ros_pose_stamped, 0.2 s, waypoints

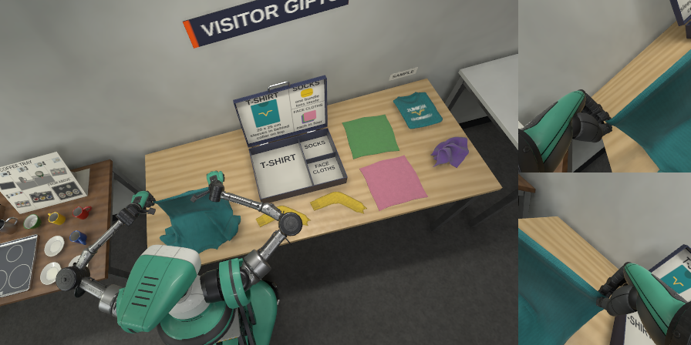R 551 -171 1010, 17 4 -98, 98 12 17, 0, tips 15 36 125, 21 50 125, 4 52 126, -12 47 122, -28 49 109. L 548 152 1010, 18 -3 -98, -97 15 -18, 0, tips 14 -39 125, 21 -51 126, 4 -44 124, -12 -47 122, -28 -49 109. Base. Camera -146 -447 2270, 48 4 -87, -21 -97 -16
right_pose: {position: {x: 0.5508, y: -0.1713, z: 1.0103}, orientation: {x: 0.658, y: 0.748, z: 0.070, w: 0.052}}
right_gripper: {position: 0.0001}
right_thumb: {thumb_x: 0.0146, thumb_y: 0.0356, thumb_z: 0.1254}
right_index: {index_x: 0.0211, index_y: 0.0497, index_z: 0.1254}
right_middle: {middle_x: 0.0043, middle_y: 0.0517, middle_z: 0.1265}
right_ring: {ring_x: -0.0123, ring_y: 0.0473, ring_z: 0.1218}
right_little: {little_x: -0.0279, little_y: 0.0489, little_z: 0.1091}
left_pose: {position: {x: 0.5482, y: 0.1520, z: 1.0103}, orientation: {x: -0.650, y: 0.755, z: -0.070, w: 0.058}}
left_gripper: {position: 0.0000}
left_thumb: {thumb_x: 0.0142, thumb_y: -0.0389, thumb_z: 0.1248}
left_index: {index_x: 0.0210, index_y: -0.0511, index_z: 0.1259}
left_middle: {middle_x: 0.0043, middle_y: -0.0435, middle_z: 0.1239}
left_ring: {ring_x: -0.0124, ring_y: -0.0473, ring_z: 0.1219}
left_little: {little_x: -0.0279, little_y: -0.0493, little_z: 0.1094}
base: {forward: 0.0000, left: 0.0000, turn_left: 0.000}

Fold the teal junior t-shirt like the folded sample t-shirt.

right_pose: {position: {x: 0.5833, y: -0.1717, z: 0.9803}, orientation: {x: 0.658, y: 0.748, z: 0.068, w: 0.053}}
right_gripper: {position: 0.0000}
right_thumb: {thumb_x: 0.0195, thumb_y: 0.0714, thumb_z: 0.1086}
right_index: {index_x: 0.0189, index_y: 0.0306, index_z: 0.1167}
right_middle: {middle_x: 0.0050, middle_y: 0.0417, middle_z: 0.1212}
right_ring: {ring_x: -0.0123, ring_y: 0.0478, ring_z: 0.1217}
left_pose: {position: {x: 0.5809, y: 0.1514, z: 0.9800}, orientation: {x: -0.650, y: 0.755, z: -0.064, w: 0.059}}
left_thumb: {thumb_x: 0.0194, thumb_y: -0.0719, thumb_z: 0.1083}
left_index: {index_x: 0.0190, index_y: -0.0297, index_z: 0.1157}
left_middle: {middle_x: 0.0050, middle_y: -0.0377, middle_z: 0.1205}
left_ring: {ring_x: -0.0124, ring_y: -0.0478, ring_z: 0.1219}
left_little: {little_x: -0.0278, little_y: -0.0492, little_z: 0.1094}
base: {forward: 0.0001, left: 0.0000, turn_left: 0.000}
